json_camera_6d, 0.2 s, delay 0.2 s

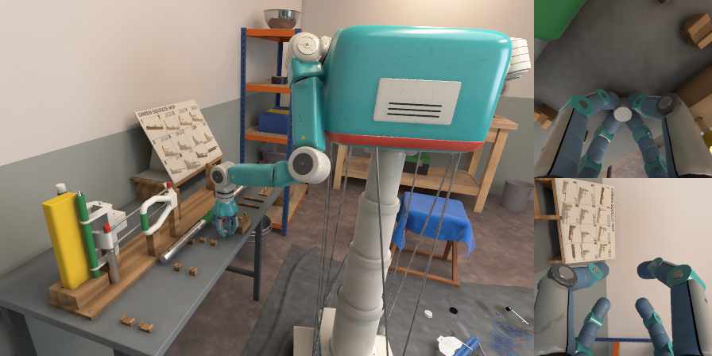R 279 -301 1181, -99 -6 11, 10 -91 39, 42, tips 0 -28 123, 28 0 123, 0 28 123, -28 0 123. L -143 186 1051, -4 93 35, 32 -32 89, 12, tips 0 15 123, 14 0 124, 0 -11 122, -12 0 122. Base. Camera 584, 4 -93 -37
{"right": {"position": [0.279, -0.301, 1.181], "rotation": [-0.075, -0.401, -0.913, 0.098, -0.914, 0.394], "gripper": 0.042, "thumb": [0.000, -0.028, 0.123], "index": [0.028, 0.000, 0.123], "middle": [0.000, 0.028, 0.123], "ring": [-0.028, 0.000, 0.123]}, "left": {"position": [-0.143, 0.186, 1.051], "rotation": [-0.946, -0.149, 0.288, 0.322, -0.323, 0.890], "gripper": 0.012, "thumb": [0.000, 0.015, 0.123], "index": [0.014, 0.000, 0.124], "middle": [0.000, -0.011, 0.122], "ring": [-0.012, 0.000, 0.122]}, "base": [0.000, 0.000, 0.000]}

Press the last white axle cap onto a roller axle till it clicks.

{"right": {"position": [0.279, -0.301, 1.181], "rotation": [-0.075, -0.401, -0.913, 0.098, -0.914, 0.394], "gripper": 0.042, "thumb": [0.000, -0.027, 0.123], "index": [0.027, 0.000, 0.123], "middle": [0.000, 0.027, 0.123], "ring": [-0.028, 0.000, 0.123]}, "left": {"position": [-0.144, 0.163, 1.041], "rotation": [-0.950, -0.166, 0.263, 0.304, -0.317, 0.898], "gripper": 0.000, "thumb": [0.000, 0.005, 0.118], "index": [-0.001, 0.001, 0.116], "middle": [0.001, -0.002, 0.117], "ring": [-0.002, 0.000, 0.117]}, "base": [0.000, 0.000, 0.000]}
